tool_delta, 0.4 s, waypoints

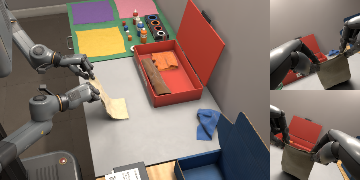R -148 807 754, 46 74 49, 77 -60 19, 0, tips 15 39 124, 24 53 126, 6 45 64, -14 43 56. L -175 807 855, 63 74 -24, -78 60 -19, 0, tips 16 -39 124, 24 -53 126, 6 -45 63, -14 -43 57. Base. Camera 971, 0 72 69, 100 -1 0

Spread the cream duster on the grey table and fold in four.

R506563486516500507500t503514496i499485494m500500500r500499501 L506437486484500493500t503486495i499513495m500500500r500500500 B500500500
